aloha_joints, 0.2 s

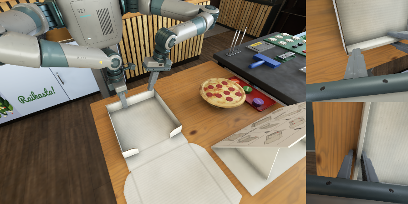R joints 100 18 -119 119 85 -63 14, 465 -43 21, 0 1 -100, 100 -6 0, 22. L joints 77 43 -84 122 -91 76 -107, 475 109 68, -9 -31 -95, -6 -95 32, 0. Torso joints 664. Base. Camera 1011 -139 571, -63 30 -72, 49 87 -6
[1.340, 0.759, -1.470, 2.128, -1.584, 1.322, -1.874, 0.00, 1.744, 0.315, -2.077, 2.082, 1.491, -1.091, 0.236, 0.17, 0.664, 0.000, 0.000, 0.000]

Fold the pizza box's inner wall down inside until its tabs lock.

[1.338, 0.753, -1.475, 2.123, -1.588, 1.325, -1.872, 0.00, 1.745, 0.315, -2.076, 2.079, 1.495, -1.091, 0.230, 0.17, 0.662, 0.000, 0.000, 0.000]
